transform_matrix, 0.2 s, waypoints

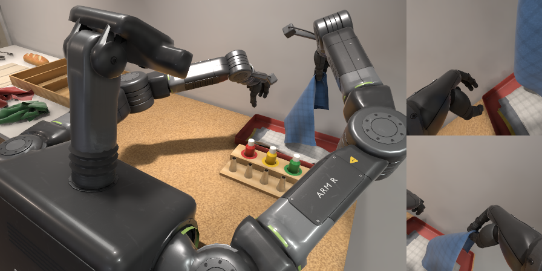R 760 -168 1067, 26 2 -96, 96 7 26, 0, tips 13 39 123, 24 49 125, 6 54 125, -10 43 56, -22 42 51. L 770 10 931, 27 -1 -96, -96 7 -27, 43, tips 15 -17 124, 24 -76 126, 6 -76 125, -10 -40 66, -22 -39 60. Base. Camera -101 -298 1380, 71 43 -56, 54 -84 3
right matrix: -0.069 0.962 0.263 0.760 0.998 0.067 0.017 -0.168 -0.001 0.263 -0.965 1.067; gripper: 0.000; thumb: 0.013 0.039 0.123; index: 0.024 0.049 0.125; middle: 0.006 0.054 0.125; ring: -0.010 0.043 0.056; little: -0.022 0.042 0.051
left matrix: -0.069 -0.961 0.268 0.770 -0.998 0.068 -0.014 0.010 -0.004 -0.268 -0.963 0.931; gripper: 0.043; thumb: 0.015 -0.017 0.124; index: 0.024 -0.076 0.126; middle: 0.006 -0.076 0.125; ring: -0.010 -0.040 0.066; little: -0.022 -0.039 0.060
base: 0.000 0.000 0.000

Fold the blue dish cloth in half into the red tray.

right matrix: -0.070 0.963 0.262 0.758 0.998 0.067 0.018 -0.165 -0.001 0.262 -0.965 1.071; thumb: 0.017 0.055 0.117; index: 0.020 0.037 0.121; middle: 0.006 0.047 0.121; ring: -0.010 0.042 0.056; little: -0.021 0.041 0.051
left matrix: -0.070 -0.962 0.263 0.768 -0.998 0.067 -0.018 0.011 0.000 -0.264 -0.965 0.928; thumb: 0.015 -0.018 0.124; little: -0.021 -0.039 0.059
